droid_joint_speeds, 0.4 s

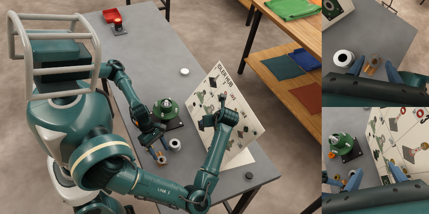R joints 52 34 -40 93 -106 85 -29, 540 -131 186, 20 52 -83, 93 -36 0, 72. L joints 55 21 -89 117 -139 62 25, 315 -97 66, 16 -56 -82, -96 -28 1, 58. Torso joints 470. Base. Camera -2 -623 1108, 33 55 -77, 87 -49 1

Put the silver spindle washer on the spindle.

[0.00, 0.00, 0.00, 0.00, 0.00, 0.00, 0.00, 0.35, -0.01, -0.05, -0.03, -0.07, 0.02, -0.05, -0.08, 0.48, 0.000, 0.000, 0.000, 0.000]
